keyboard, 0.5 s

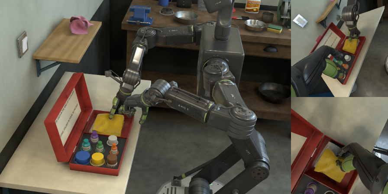R -106 1074 1521, -38 74 -55, 4 61 79, 1, tips 16 42 122, 23 58 125, 6 58 124, -10 43 56, -22 42 51. L 7 911 1295, -7 100 6, 71 10 -70, 39, tips 15 -20 125, 23 -74 125, 6 -74 125, -10 -40 66, -22 -40 59. Base. Camera 1965, 3 53 85, 100 -5 0

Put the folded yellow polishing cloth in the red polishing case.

R> d1 f3 w2 i1 x1
